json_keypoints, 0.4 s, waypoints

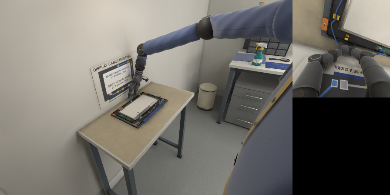R 1015 -367 854, 23 12 -96, -42 91 1, 30, tips 0 -9 175, 15 8 176, -15 79 178. Base. Camera 164 330 1468, 61 -59 -52, -72 -70 -5
{"arm": {"points": [986.4, -381.4, 970.0, 1024.9, -389.7, 854.0, 1004.2, -344.3, 854.6], "thumb": [0.0, -9.2, 175.3], "index": [15.2, 7.8, 176.0], "middle": [-15.2, 78.5, 178.3]}, "base": [0.0, 0.0, 0.000]}

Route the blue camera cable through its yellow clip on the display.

{"arm": {"points": [976.9, -398.1, 972.6, 1021.6, -387.8, 859.2, 997.1, -347.5, 863.1], "thumb": [0.0, -7.6, 175.0], "index": [15.2, 5.7, 175.3]}, "base": [0.0, 0.1, 0.000]}
